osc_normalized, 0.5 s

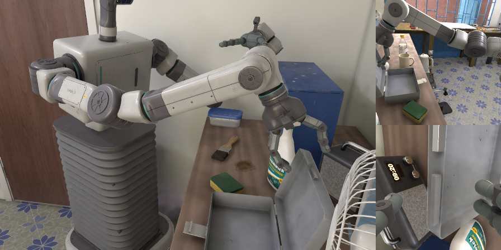R 859 -107 224, 51 16 -85, -72 -47 -52, 76, tips 0 -47 146, 12 46 147, -12 46 147. L 539 196 396, 14 -99 -7, -99 -14 5, 126, tips 0 75 145, 12 -74 147, -12 -74 147. Camera 982 -728 565, -54 73 -42, 81 59 0

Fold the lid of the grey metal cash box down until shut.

[0.108, 0.056, -0.237, 0.017, 0.002, -0.001, 0.30, 0.000, 0.121, -0.012, 0.000, -0.105, -0.006, 0.000, -0.105, -0.006, 0.001, -0.001, 0.000, 0.000, 0.000, 0.000, -1.00, 0.000, 0.000, 0.000, 0.000, 0.000, 0.000, 0.000, 0.000, 0.000]
